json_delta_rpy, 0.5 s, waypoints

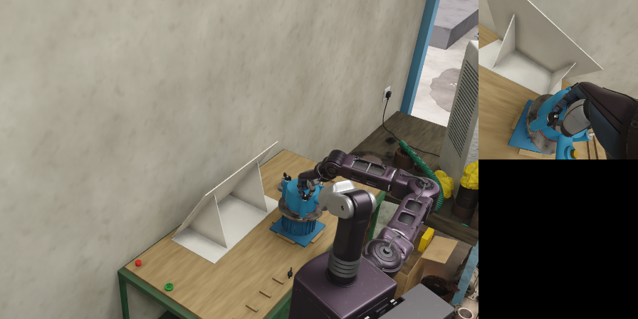R 516 -363 212, -1 0 -100, 100 1 -1, 3, tips 7 28 103, 16 49 105, 6 38 52, -9 36 47, -18 35 43. Base. Camera -433 675 1238, 66 -52 -54, -60 -80 5

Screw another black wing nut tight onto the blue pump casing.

{"arm": {"position": {"x": 0.0, "y": -2.6, "z": 1.0}, "rotation": {"roll": -0.3, "pitch": -0.3, "yaw": -30.8}, "grip": 0.00, "thumb": {"thumb_x": 14.5, "thumb_y": 25.9, "thumb_z": -11.5}, "index": {"index_x": 2.5, "index_y": -24.3, "index_z": -11.9}, "middle": {"middle_x": 0.0, "middle_y": -0.5, "middle_z": 0.6}, "ring": {"ring_x": -0.2, "ring_y": 0.2, "ring_z": -0.4}, "little": {"little_x": 0.4, "little_y": 0.0, "little_z": 0.0}}, "base": {"forward": -0.3, "left": 0.0, "turn_left": 0.0}}
